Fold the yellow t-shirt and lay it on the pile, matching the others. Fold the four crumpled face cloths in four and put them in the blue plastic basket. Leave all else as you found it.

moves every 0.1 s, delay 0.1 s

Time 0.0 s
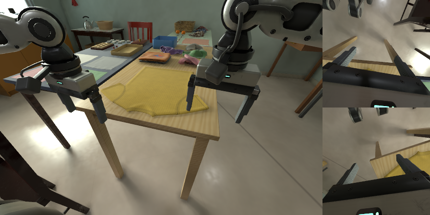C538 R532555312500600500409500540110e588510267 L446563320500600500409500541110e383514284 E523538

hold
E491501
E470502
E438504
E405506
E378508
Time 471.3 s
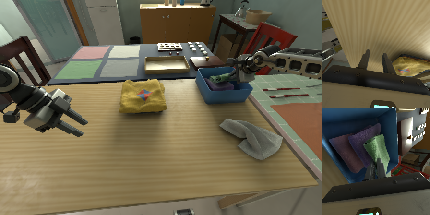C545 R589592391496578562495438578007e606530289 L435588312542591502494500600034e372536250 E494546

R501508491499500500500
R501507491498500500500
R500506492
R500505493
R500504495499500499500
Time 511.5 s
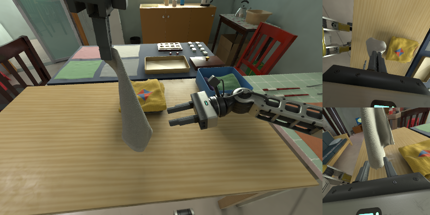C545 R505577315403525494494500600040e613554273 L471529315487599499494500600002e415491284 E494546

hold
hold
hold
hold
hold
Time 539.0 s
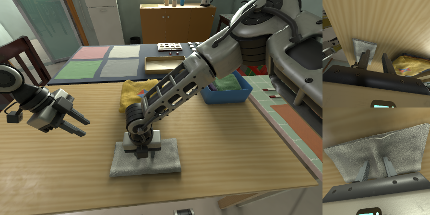C545 R485616300500600500600500506041e541516309 L437588312542591503493500600034e372528252 E494546

hold
R500502499499500500492
hold
hold
hold
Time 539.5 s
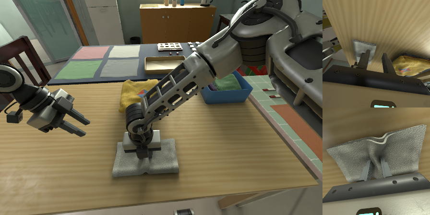C545 R484616300499600500600501506025e541516309 L437588312542591503493500600034e372528252 E494546

R501502500500500499492
hold
hold
hold
R500503500500500500492
hold
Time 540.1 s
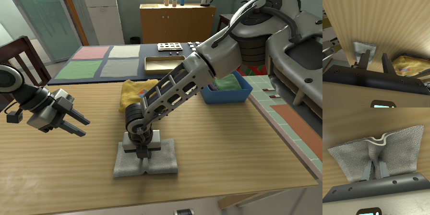C545 R484616300500600500600500506018e540516309 L437588312542591503493500600034e372528252 E494546

hold
hold
R501502500500500500494
R501502500500500500494
hold
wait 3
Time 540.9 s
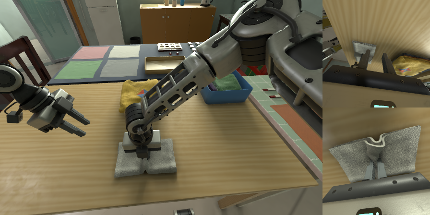C545 R484616300500600500600500506009e540516309 L437588312542591503493500600034e372528252 E494546

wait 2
R500498499
R500493499
R500486500
R501481501
R501479500
R500478499
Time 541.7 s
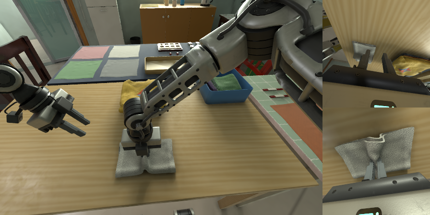C545 R485611300500600500600500506008e542513308 L437588312542591503493500600034e372528252 E494546

R500478500
R500479500
R500480500
R500481501e504487496
R500481501500501500500
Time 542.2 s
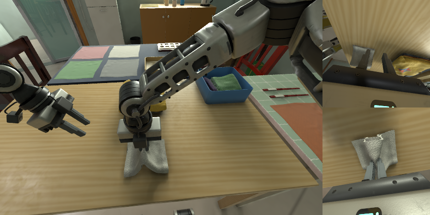C545 R485599300500600500600500506008e546506307 L437588312542591503493500600034e372528252 E494546

R501481500
R501481500500502500500
R501482501499502500500
R502482501499503500500
R502482502500503500500
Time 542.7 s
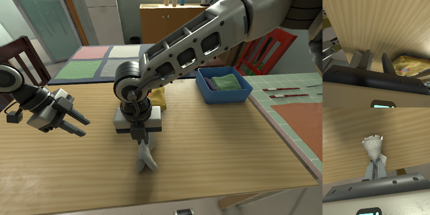C545 R485589300500600500600500504008e549500305 L437588312542591503493500600034e372528252 E494546

R503482502500504499500
R505482504500506500500
R508481505500509500500
R510481506500510500500
R511482506500511500500
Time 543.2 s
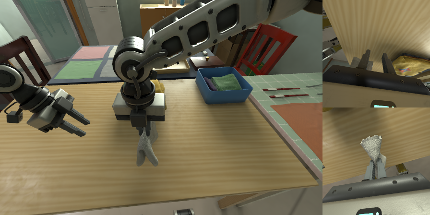C545 R488578302500600500600500494008e554495302 L437588312542591503493500600034e372528252 E494546

R511484506500511500500
R509487505500509499500
R506491505500507500500
R503496503500504500500
R502499501
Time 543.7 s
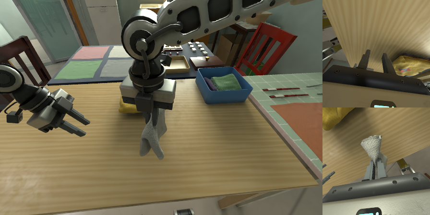C545 R493571305500600500597500477008e560491300 L437588312542591503493500600034e372528252 E494546

hold
R500500500500501500500
hold
hold
hold
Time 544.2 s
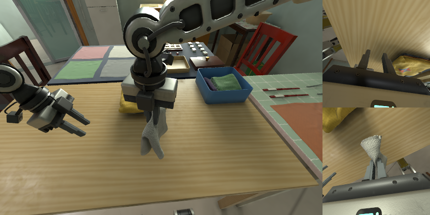C545 R493570305500600500597500475008e561491299 L437588312542591503493500600034e372528252 E494546

hold
hold
hold
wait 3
R505497504501503500500
R510494508502507501500
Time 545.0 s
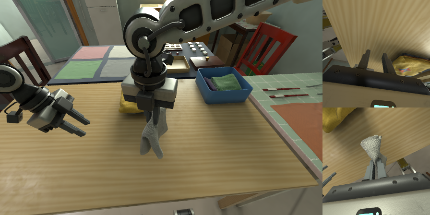C545 R493570305500600500597500475008e561491299 L437588312542591503493500600034e372528252 E494546

R514491512504510501500
R517490516504511501500
R520489519505513502500
R522489521505514502500
R525488523506515502500
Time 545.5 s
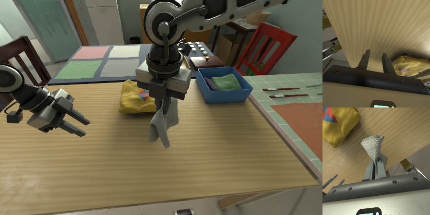C545 R501566312498600507591505459008e569488296 L437588312542591503493500600034e372528252 E494546

R526487525507516503500e523493486
R527487526507516503500e523494485
R528487528507516503500e522497487 L500500500
R529488529507517504500
R529490529508517504500
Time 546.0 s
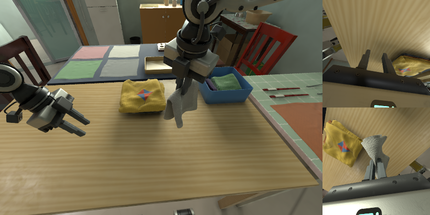C545 R516559326497598520575515436008e582485289 L437587312542591503493500600034e372528252 E494546

R529491529508515503500
R528492529507514503500e519508494
R527495529507513504500e520514497
R527497528507513504500
R526499528507512505500
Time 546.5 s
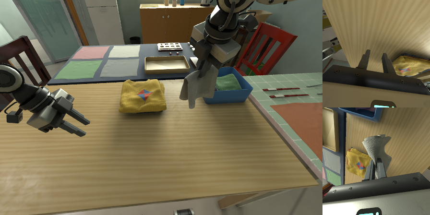C545 R532554341497594534553530421008e593489285 L437588312542591503493500600034e372528252 E494546

R525499529508511505500e517518498
R527501530508511505500
R528502531508511506500
R528501532508511507500
R528501532509511507500e514520499
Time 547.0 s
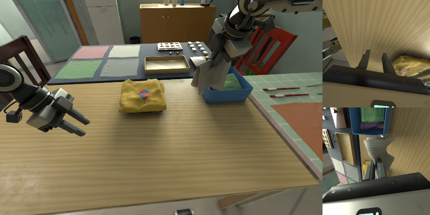C545 R547554357497588547532545417008e601497283 L437587312542591503493500600034e372528252 E494546

R527502533509510507500
R527502533508509507500
R524501532508508506500
R521502530508507505500
R518503529507505504500
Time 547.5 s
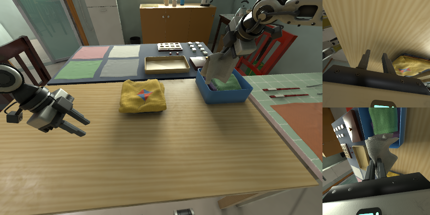C545 R562555375496580560511560421008e605506283 L437588312542591503493500600034e372528252 E494546

R516503528506503503500
R513504527506501502500
R511506526506500501500
R510508526505500500500
R510509527505500500500e489506512
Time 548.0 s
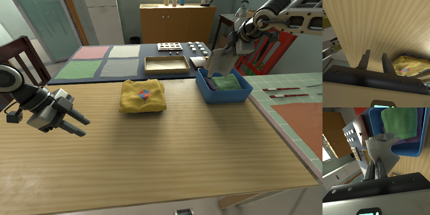C545 R570558390496573569505569428008e604510287 L437588312542591503493500600034e372528252 E494546

R509510526506500501500
R508511524505501501500
R507512522504501500500
R505510520504500500500
R503508515503500500500
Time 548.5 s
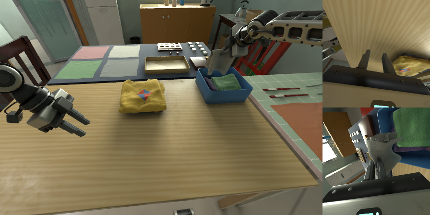C545 R575564404496566575504575434008e596517295 L437588312542591503493500600034e372528252 E494546

R503506510502500500500
R501502505
hold
R500500500501500500500
hold
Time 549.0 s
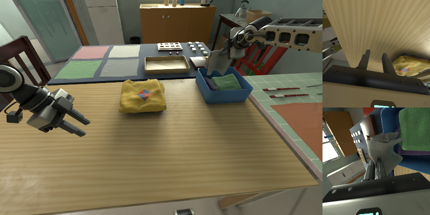C545 R576566408495565576504576435008e595519297 L437588312542591503493500600034e372528252 E494546

hold
hold
hold
hold
hold
